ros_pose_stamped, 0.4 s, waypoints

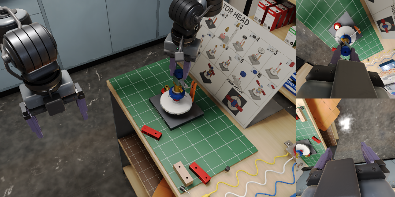R 313 -168 1127, 0 0 -100, 0 -100 0, 94. L 233 210 1043, 0 0 -100, 77 64 0, 30. Base. Camera 728 -167 1619, -58 31 -75, 48 88 0
right_pose: {position: {x: 0.3131, y: -0.1681, z: 1.1271}, orientation: {x: 1.000, y: 0.000, z: 0.000, w: 0.000}}
right_gripper: {position: 0.0940}
left_pose: {position: {x: 0.2332, y: 0.2101, z: 1.0431}, orientation: {x: 0.426, y: 0.905, z: 0.001, w: 0.001}}
left_gripper: {position: 0.0302}
base: {forward: 0.0000, left: 0.0000, turn_left: 0.000}

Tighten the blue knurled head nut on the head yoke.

left_pose: {position: {x: 0.2339, y: 0.2097, z: 1.0427}, orientation: {x: 0.418, y: 0.909, z: 0.001, w: 0.001}}
left_gripper: {position: 0.0422}
base: {forward: -0.0002, left: -0.0003, turn_left: 0.000}
